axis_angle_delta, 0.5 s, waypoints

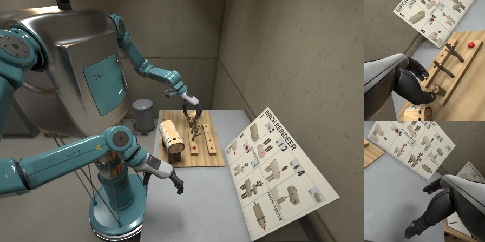R 420 -260 959, 2 0 -100, 100 2 2, 96, tips 15 -11 123, 23 100 126, 6 104 125. L 429 230 913, 4 0 -100, -100 8 -4, 41, tips 15 -19 124, 24 -75 125, 6 -74 125. Base. Camera 550 -574 1460, -17 79 -59, 97 22 1

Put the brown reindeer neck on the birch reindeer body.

right rotation: -0.11 0.72 0.68 0.2; thumb: 0.0 0.0 0.0; index: 0.0 0.4 -0.1; middle: 0.0 0.1 0.0
left position: 0.1 0.1 -5.1; gripper: 4.0; thumb: 0.0 0.0 0.1; index: 0.0 0.0 0.0; middle: 0.0 0.0 0.0
base: 0.0 0.0 0.0
